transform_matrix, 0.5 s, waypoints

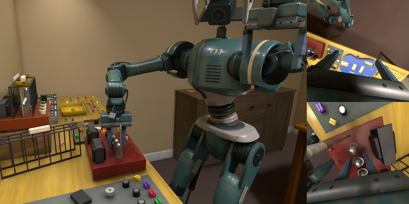R 455 -91 76, 0 0 -100, 95 -32 0, 39. L 252 332 408, 0 0 -100, 0 100 0, 110. Base. Camera 767 612 437, -54 -80 -25, -83 56 2
right matrix: 0.321 0.947 0.001 0.455 0.947 -0.321 0.002 -0.091 0.002 0.000 -1.000 0.076; gripper: 0.039
left matrix: -1.000 -0.002 0.002 0.252 -0.002 1.000 -0.001 0.332 -0.002 -0.001 -1.000 0.408; gripper: 0.110
base: 0.000 0.000 0.000

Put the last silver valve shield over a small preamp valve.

right matrix: 0.270 0.963 -0.015 0.454 0.963 -0.270 -0.023 -0.104 -0.026 -0.008 -1.000 0.131
